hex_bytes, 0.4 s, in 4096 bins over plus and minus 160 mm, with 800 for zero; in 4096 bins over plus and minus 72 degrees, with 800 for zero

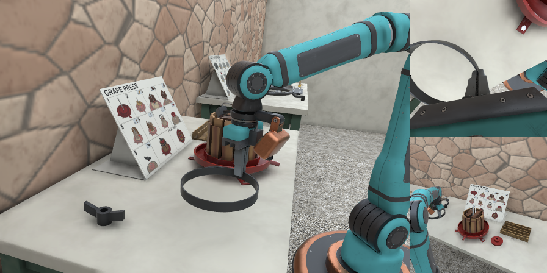R 104 305 705, 0 100 0, 63 0 78, 2. Base. Camera 418, 2 30 95, 100 -5 0

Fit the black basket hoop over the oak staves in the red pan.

A2AC1A5087FD7F983FFFF800800800
